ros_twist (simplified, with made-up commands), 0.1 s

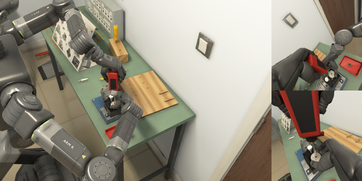R 401 -136 87, -38 55 -74, 82 57 0, 17, tips 18 24 125, 15 68 125, 6 45 63, -10 43 56, -22 42 51. L 399 -140 249, 3 -5 -100, -90 44 -5, 35, tips 7 -21 123, 22 -71 125, 6 -73 126, -14 -67 123, -27 -67 109. Base. Camera 77 -841 992, 37 59 -72, 86 -51 3

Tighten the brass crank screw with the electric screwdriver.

right_twist: {linear: {x: 0.000, y: 0.000, z: 0.000}, angular: {x: 0.00, y: 0.00, z: 0.00}}
right_gripper: {position: 0.003}
right_thumb: {thumb_x: 0.000, thumb_y: 0.000, thumb_z: 0.000}
right_index: {index_x: 0.000, index_y: 0.000, index_z: 0.000}
right_middle: {middle_x: 0.000, middle_y: 0.000, middle_z: 0.000}
right_ring: {ring_x: 0.000, ring_y: 0.000, ring_z: 0.000}
right_little: {little_x: 0.000, little_y: 0.000, little_z: 0.000}
left_twist: {linear: {x: 0.000, y: 0.000, z: 0.000}, angular: {x: 0.00, y: 0.00, z: 0.00}}
left_gripper: {position: 0.020}
left_thumb: {thumb_x: -0.011, thumb_y: 0.012, thumb_z: 0.001}
left_index: {index_x: 0.000, index_y: 0.000, index_z: 0.000}
left_middle: {middle_x: 0.000, middle_y: 0.000, middle_z: 0.000}
left_ring: {ring_x: 0.004, ring_y: 0.023, ring_z: -0.005}
left_little: {little_x: 0.000, little_y: 0.000, little_z: 0.000}
cmd_vel: {linear: {x: 0.000, y: 0.000}, angular: {z: 0.00}}
